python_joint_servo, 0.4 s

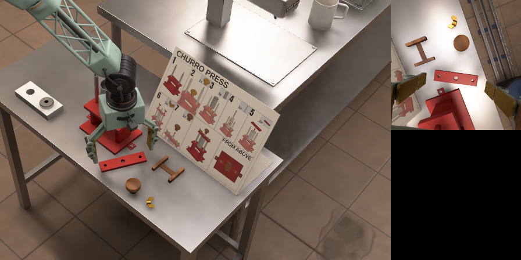R joints 49 55 87 0 38 -110, 605 -668 52, 0 0 -100, -87 49 0, 168. Torso joints 155. Camera -234 -1518 1514, 55 38 -75, 64 -77 8
arm.servo_j([0.861, 0.964, 1.522, 0.005, 0.657, -1.923])
arm.gripper.move(0.168)
torso.move(0.155)

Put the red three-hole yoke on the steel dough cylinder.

arm.servo_j([0.861, 1.004, 1.519, 0.003, 0.621, -1.920])
